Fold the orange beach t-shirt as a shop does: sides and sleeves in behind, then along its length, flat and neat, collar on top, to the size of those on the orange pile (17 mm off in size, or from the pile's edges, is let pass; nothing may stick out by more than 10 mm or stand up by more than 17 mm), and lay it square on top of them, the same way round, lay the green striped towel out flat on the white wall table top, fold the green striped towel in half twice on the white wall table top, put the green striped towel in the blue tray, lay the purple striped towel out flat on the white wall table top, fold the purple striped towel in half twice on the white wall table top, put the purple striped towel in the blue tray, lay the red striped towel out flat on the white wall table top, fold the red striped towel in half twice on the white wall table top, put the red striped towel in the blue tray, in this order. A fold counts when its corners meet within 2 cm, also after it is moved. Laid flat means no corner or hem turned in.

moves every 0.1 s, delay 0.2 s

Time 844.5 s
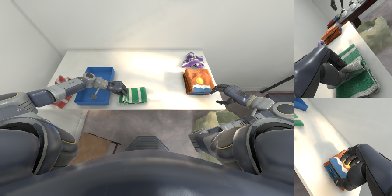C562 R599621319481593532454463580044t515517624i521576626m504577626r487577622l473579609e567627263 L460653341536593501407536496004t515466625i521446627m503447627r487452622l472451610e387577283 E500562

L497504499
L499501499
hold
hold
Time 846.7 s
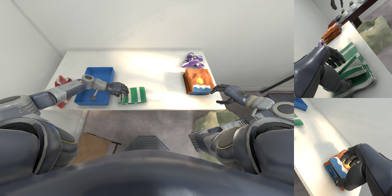C562 R599621319481593532454463580044t515517624i521576626m504577626r487577622l473579609e567627263 L457656341537593502407537496046t515484624i521423625m504422625r487422621l472420609e387580282 E500562

hold
L499499499
hold
L499499499
L499499499
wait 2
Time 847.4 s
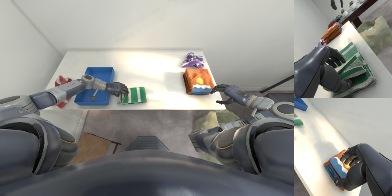C562 R599621319481593532454463580044t515517624i521576626m504577626r487577622l473579609e567627263 L457655341537593502407537496046t515484624i521423625m504422625r487422621l472420609e387580282 E500562

hold
hold
hold
hold
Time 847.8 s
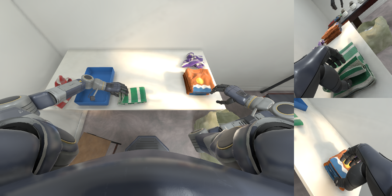C562 R599621319481593532454463580044t515517624i521576626m504577626r487577622l473579609e567627263 L457655341537593502407537496046t515484624i521423625m504422625r487422621l472420609e387580282 E500562

L500499499500500501500
L499499499500500504500
L498500498500500506500
L496500498500500508500
L495500497500500509500
L495500497499500510500
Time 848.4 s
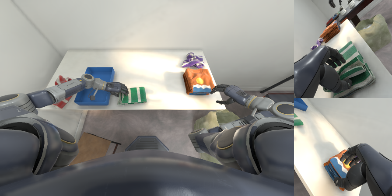C562 R599621319481593532454463580044t515517624i521576626m504577626r487577622l473579609e567627263 L456655341532595502406533496046t515484624i521423625m504422625r487422621l472420609e386577283 E500562

L494500496499501511500
L494499495500501511500
L493499495500500511500
L493499496500499510500
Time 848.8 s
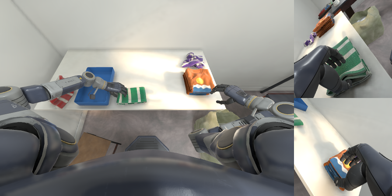C562 R599621319481593532454463580044t515517624i521576626m504577626r487577622l473579609e567627263 L453656340518598500402518496046t515484624i521423625m504422625r487422621l473420609e386570286 E500562

L494499496500500510500
L494498496500500511500
L494498496500500511500
L494498496499500510500
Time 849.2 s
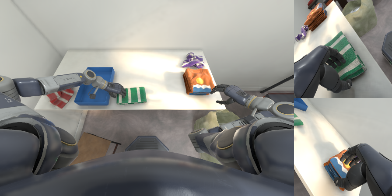C562 R599621319481593532454463580044t515517624i521576626m504577626r487577622l473579609e567627263 L450656338502600500400502496046t515484624i521423625m504422625r487422621l473420609e387560289 E500562

L495499496499500510500
L494499497500500511500
L495499497500500510500e511485511
L496499497500500508500e509490508
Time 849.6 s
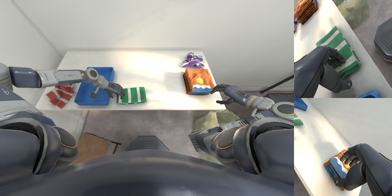C562 R599621319481593532454463580044t515517624i521576626m504577626r487577622l473579609e567627263 L446655337486599499401486496046t515484624i521423625m504422625r487422621l473420609e390551295 E500562

L497500497500500507500e506495506
L497500498500500505500
Lm500501500
hold
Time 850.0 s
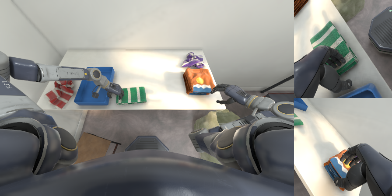C562 R599621319481593532454463580044t515517624i521576626m504577626r487577622l473579609e567627263 L444655336473596499404473496047t515484624i521423625m504422625r487422621l473420609e394545298 E500562

hold
L501495500t500508500i500491500m500491499r500491500l500491500
L502490500500500499500t500517500i500483500m501480499r500483500l500487499
L503487501500500497500t500515500m500483499l500489498
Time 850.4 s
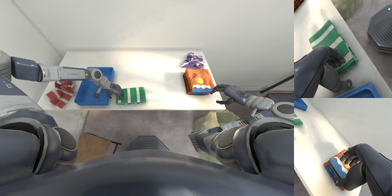C562 R599621319481593532454463580044t515517624i521576626m504577626r487577622l473579609e566627263 L443655336471596499404471496047t515484624i521422625m504422625r487422621l472419609e394545299 E500562

L505486502500500496500m500492500
L508488503500500495500i500498500m500500501l500497499
L512491504500500494500
L516493506500500493500m500501500
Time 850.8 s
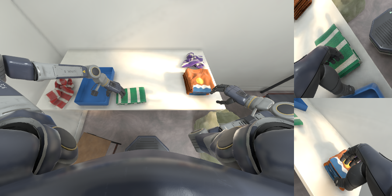C562 R599621319481593532454463580044t515517624i521576626m504577626r487577622l473579609e566627263 L446650337476597499403476496080t515500624i521406625m504404625r487406621l473408608e393543297 E500562

L519495506500499493500
L521496506501499493500
L522497506501499493500
L521499505500499494500
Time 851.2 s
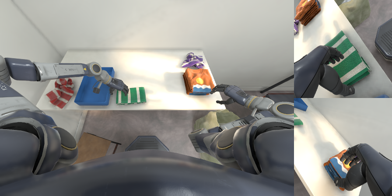C562 R599621319481593532454463580044t515517624i521576626m504577626r487577622l473579609e566627262 L453647340485599499401485495080t515501624i521406625m504406625r487406621l472404607e392546297 E500562

L520501504500499495500
L520503503501499495500
L519504503501499495500
L518506503501499496500
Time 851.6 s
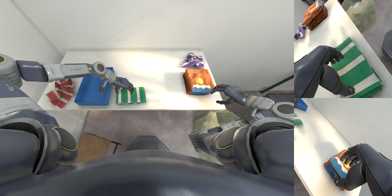C562 R599621319481593532454463580044t515517624i521576626m504577626r487577622l473579609e566627262 L463647342494600499400494494080t515501624i521406625m504406625r487406621l472404607e394551299 E500562

L516506502500500497500
L512505501500500498500
L508504500500499498500
L504502499
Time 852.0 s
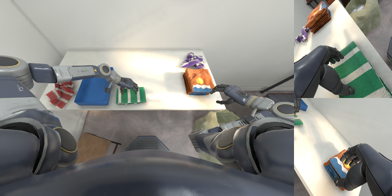C562 R599621319481593532454463580044t515517624i521576626m504577626r487577622l473579609e566627262 L470650344500600500400500494080t515501624i521406625m504406625r487406621l472404607e396556301 E500562

L502500499
hold
hold
L499502499
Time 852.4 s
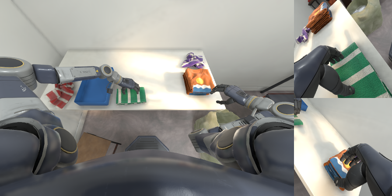C562 R599621319481593532454463580044t515517624i521576626m504577626r487577622l473579609e566627263 L472651344501600500400501493080t515501624i521406625m504406625r487406621l472404607e397558302 E500562

L499504499
L500506498
L500507498501501500500
L500509499
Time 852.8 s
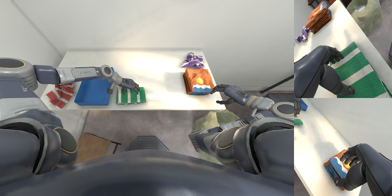C562 R599621319481593532454463580044t515517624i521576626m504577626r487577622l473579609e566627262 L472652344501600500400501493080t515501624i521406625m504406625r487406621l472404607e397559302 E500562

L499510499
L500509499
L500508499
L500506499
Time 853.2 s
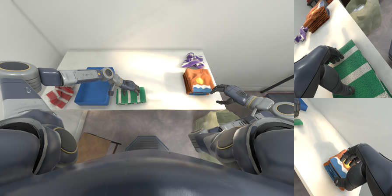C562 R599621319481593532454463580044t515517624i521576626m504577626r487577622l473579609e566627262 L472657343501600500400501493080t515501624i521406625m504406625r487406621l472404607e398562302 E500562

L499505499
hold
hold
hold
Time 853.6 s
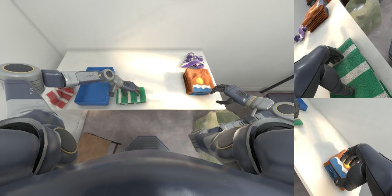C562 R599621319481593532454463580044t515517624i521576626m504577626r487577622l473579609e566627263 L472659344501600500400501494080t515501624i521406625m504406625r487405621l472404607e398564303 E500562

L499501499500498500500
L499501498500497500500
L499501498500495500500t501500500
L499501497500493500500
L498500497500491500500
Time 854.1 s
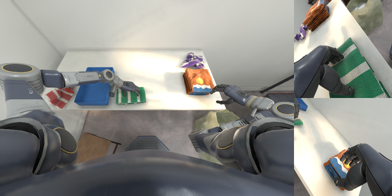C562 R599621319481593532454463580044t515517624i521576626m504577626r487577622l473579609e566627263 L472659343501600501400501490080t514501624i521406625m504406625r487405621l472404607e398564302 E500562

L498500496499491500500t502500500
L498501497499491500500m499500501
L498501497500490500500t503501500
L498501496500490500500t503501500
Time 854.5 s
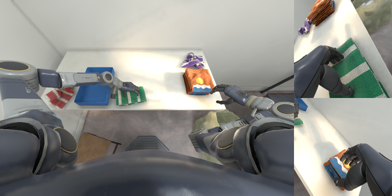C562 R599621319481593532454463580044t515517624i521576626m504577626r487577622l473579609e566627263 L472659343501600500402501478080t514500624i521406625m504405625r487405621l472404607e397561302 E500562

L498501496500490500500i500500501m500501500
L498501496500491500500
L498501497500492500500
L498501497500494500500
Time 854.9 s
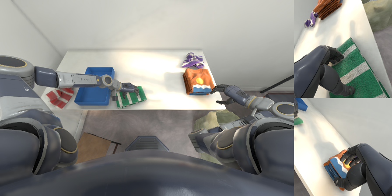C562 R599621319481593532454463580044t515517624i521576626m504577626r487577622l473579609e566627263 L471659342501600501406501465080t515500624i521406626m504405626r487405621l472404607e397557303 E500562

L499501498500496500500
L499501498i500500499
Lt502502500
hold
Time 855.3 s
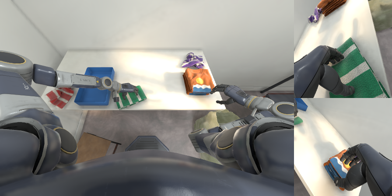C562 R599621319481593532454463580044t515517624i521576626m504577626r487577622l473579609e566627263 L471659341501600501409502458079t515500624i521406626m504405626r487405621l472404607e398554304 E500562

hold
hold
L499501498500497501500
L498501498500495501500m499501499
L499501497499494500500
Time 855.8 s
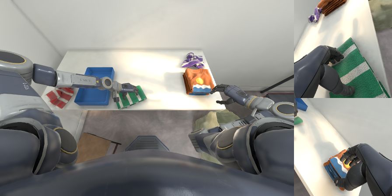C562 R599621319481593532454463580044t515517624i521576626m504577626r487577622l473579609e566627263 L471659341501600501410501457080t515500624i521406625m504405626r487405621l472404607e398554304 E500562

L499501496499492500500
L498501496500491500500
L498501496500490500500
L498500496500489500500
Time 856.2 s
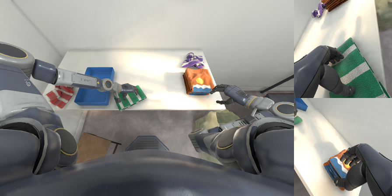C562 R599621319481593532454463580044t515517624i521576626m504577626r487577622l473579609e566627263 L471659340501600501414501448080t515501624i521406625m504406625r487405621l472404607e401549306 E500562

L498500496500489500500i501500500m500501501e508493505
L498501496500489500500e501499501
L498501496499489500500e500503500
L497501496499489500500
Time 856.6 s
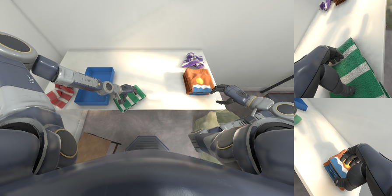C562 R599621319481593532454463580044t515517624i521576626m504577626r487577622l473579609e566627263 L470659339501600501423501436080t515501624i521406625m504406625r487405621l472404607e406545309 E500562

L497501496500489500500
L498501496500489500500e501504501
L499501495500490500500i499500500
L498501495500490500500
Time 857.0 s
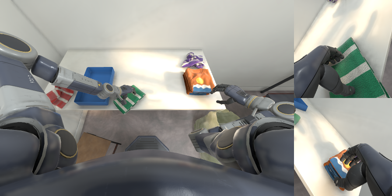C562 R599621319481593532454463580044t515517624i521576626m504577626r487577622l473579609e566627263 L469658338501600501434501425080t515501624i522406625m504406625r487405621l472404607e406545309 E500562

L498501496500489500500e498505500
L498501496500489500500m499500500e495509498
L498501495500489500500t501500500i500500501e494511497
L498501496500489500500e491513495
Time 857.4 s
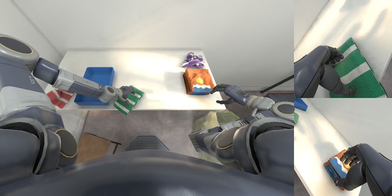C562 R599621319481593532454463580044t515517624i521576626m504577626r487577622l473579609e566627263 L469659337500600501447501415080t515501624i521406625m504406625r487405621l472404607e405547309 E500562

L499501496499489500500m500500501e490515494
L499501496499489500500e490518493
L498501496500489500500e491521492
L498501496500489500500m500500499e490521491
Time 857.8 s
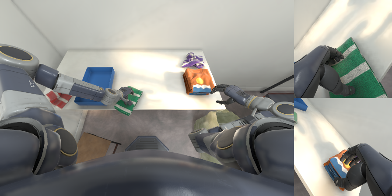C562 R599621319481593532454463580044t515517624i521576626m504577626r487577622l473579609e566627263 L468659336500600501460501408080t515500624i521406626m504405626r487405621l472404607e402552307 E500562

L498501496500489500500i500500499e490522490
L498501496500489500500t501501500e492523490
L498501495500489500500e496520493
L498501496500489500500t501502500
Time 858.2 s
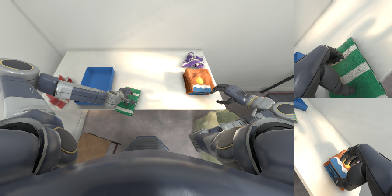C562 R599621319481593532454463580044t515517624i521576626m504577626r487577622l473579609e567627263 L467658335500600501475501403079t515500624i521406625m504405625r487405621l472404607e398560303 E500562

L498501496500489500500
L499501496499490500500m500501500
L498501496499491500500
L499501497500493500500
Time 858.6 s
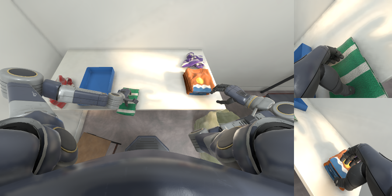C562 R599621319481593532454463580044t515517624i521576626m504577626r487577622l473579609e567627263 L467658334500600501491501400080t515501624i521406625m504405625r487405621l472404607e397567301 E500562

L499501498500495500500
L499501498500497500500m500500501
hold
Li500500501
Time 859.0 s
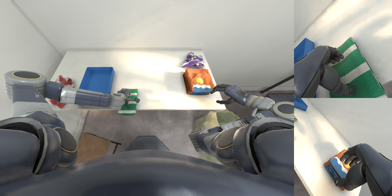C562 R599621319481593532454463580044t515517624i521576626m504577626r487577622l473579609e567627263 L467658333500600501499501400080t515501624i521406625m504406625r487405621l472404607e397570301 E500562

hold
Lt501501500
L500497498
L500494497
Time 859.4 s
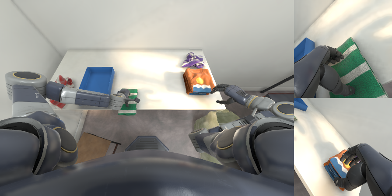C562 R599621319481593532454463580044t515517624i521576626m504577626r487577622l473579609e567627263 L467658333500600501500501400080t515501624i521406626m504406626r487405621l472404607e397570300 E500562

L499490495502500499500t500496501m500501500r500504500l500504501e498494499
L500486493503500499500t500490501i500503500m500503500
L500486490504500500500t500484501i500506501m500504500l500502501
L500488488504500500500t500486500i500506501
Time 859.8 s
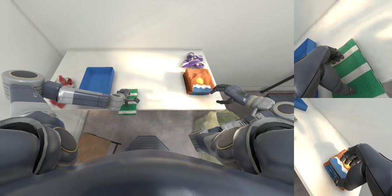C562 R599621319481593532454463580044t515517624i521576626m504577626r487577622l473579609e567627263 L466655332500600503500503400078t515499625i521406626m504406626r487408621l472407608e397569300 E500562

L500490486505500500500t499509499i500497499m500497500r500496500l501498499
L500491484507500500500l500497499
L501494482507500500500e502511497
L501496482507500500500e503511499
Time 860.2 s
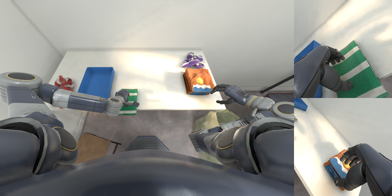C562 R599621319481593532454463580044t515517624i521576626m504577626r487577622l473579609e567627263 L467650327500599510500510401070t515493625i521409626m504407626r487407621l473408608e395569298 E500562

L502497485506500500500
L501498489504500500500
L500500494502500500500
hold
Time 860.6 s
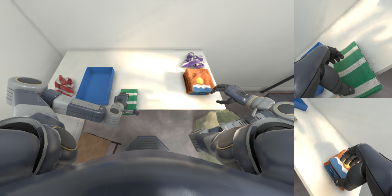C562 R599621319481593532454463580044t515517624i521576626m504577626r487577622l473579609e567627263 L467648321500598520500520402080t514500625i521406625m504405626r487405621l472405607e395574297 E500562

hold
hold
Le497507492
Le490520477
Le487528465
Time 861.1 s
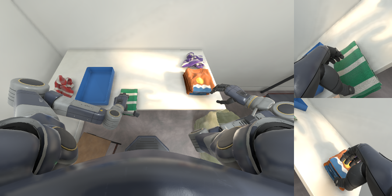C562 R599621319481593532454463580044t515517624i521576626m504577626r487577622l473579609e567627263 L467648320500598521500521402080t514500625i521406625m504405626r487405621l472404607e396575297 E500562

Le484538451
Le490535453
Le496530458
Le500528458
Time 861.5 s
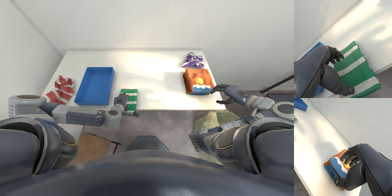C562 R599621319481593532454463580044t515517624i521576626m504577626r487577622l473579609e566627263 L467649320500598520500520402080t514500625i521406625m504405626r487405621l472404607e390586284 E500562

Le504527458
Le508526459
Le512525460
Le515522461
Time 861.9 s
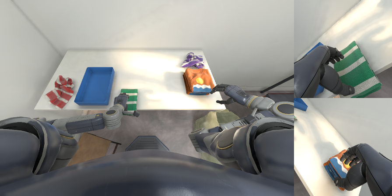C562 R599621319481593532454463580044t515517624i521576626m504577626r487577622l473579609e567627263 L467649320500598520500520402080t514500625i521406625m504405626r487405621l472404607e390598265 E500562

Le517520463
Le519518465
Le516513474
hold
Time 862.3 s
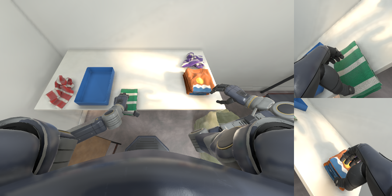C562 R599621319481593532454463580044t515517624i521576626m504577626r487577622l473579609e567627263 L467649320500598521500521402080t514500625i521406625m504405626r487405621l472404607e396608248 E500562

hold
hold
L500499500
L501498501501499500500
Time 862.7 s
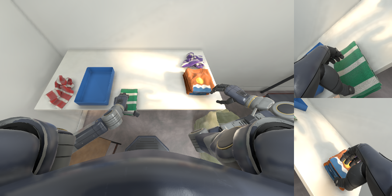C562 R599621319481593532454463580044t515517624i521576626m504577626r487577622l473579609e566627263 L467649320500598521500521402080t514500625i521406625m504405626r487405621l472404607e400612242 E500562

L502496504
L502494508502499500500
L503492512502499499500
L504490515502498499500
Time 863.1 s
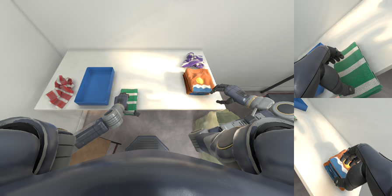C562 R599621319481593532454463580044t515517624i521576626m504577626r487577622l473579609e567627263 L468648321500598521501521402080t514500625i521406625m504405626r487405621l472404607e401613242 E500562

L505489517502497499500e516512509
L506488518502497498500e517512510
L506488517501497497500e521513508
L506488517501496497500e525514506
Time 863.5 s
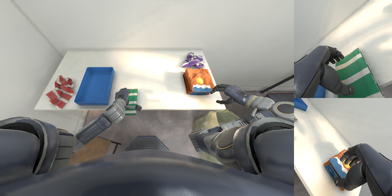C562 R599621319481593532454463580044t515517624i521576626m504577626r487577622l473579609e567627263 L470644328501597524504524403080t514500625i521406625m504405626r487405621l472404607e407617245 E500562

L506489516500496496500e528514506
L506491513498496495500e531514505
L507493510497496494500e534513502
L510493508497497494500e537511500
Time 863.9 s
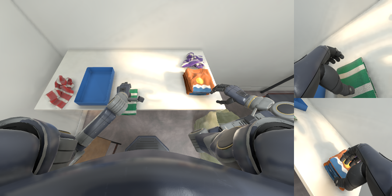C562 R599621319481593532454463580044t515517624i521576626m504577626r487577622l473579609e566627263 L472639336504597525510524403080t514500625i521406625m504405626r487405621l472404607e418623248 E500562

L513493506498498493500
L515493504499500491500
L517491503501501491500e540505488
L517490502504501491500e544503482
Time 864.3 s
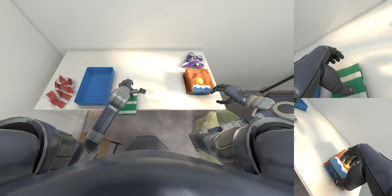C562 R599621319481593532454463580044t515517624i521576626m504577626r487577622l473579609e566627263 L477636340512597520517518403080t514500625i521406625m504405626r487405621l472404607e433628248 E500562

L516490500506502492500e540500477
L511492497507501494500e535496473
L505495495507500496500e532492470
L502501489506501498500e527490466
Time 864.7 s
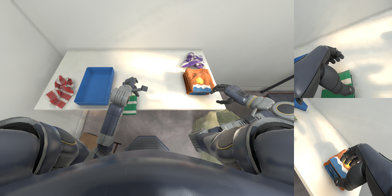C562 R599621319481593532454463580044t515517624i521576626m504577626r487577622l473579609e566627263 L486632341526594523516520403080t514500625i521406625m504405626r487405621l472404607e450629241 E500562

L497506485505500500500e521487464
L492511482503500503500e515485464
L488515480502500505500e510484465
L486517477501500507500e506483466
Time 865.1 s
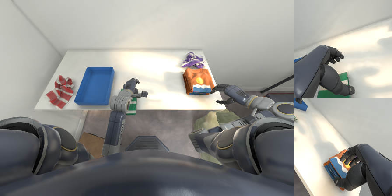C562 R599621319481593532454463580044t515517624i521576626m504577626r487577622l473579609e566627263 L487632337529590531517527405080t514500625i521406625m504405626r487405621l472404607e462625226 E500562

L484518476500501508500e502483468
L482517476500501509500e499483471
L482515477500501510500e496483474
L482514478499502510500
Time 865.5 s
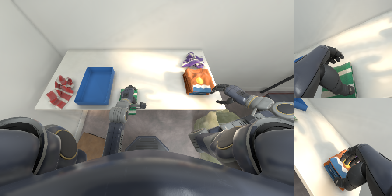C562 R599621319481593532454463580044t515517624i521576626m504577626r487577622l473579609e566627263 L481640328520592533513531406080t514500625i521406625m504405626r487405621l472404607e465618211 E500562

L483512480499503509500
L485510482499502508500
L487507486499502507500
L490505490500502506500
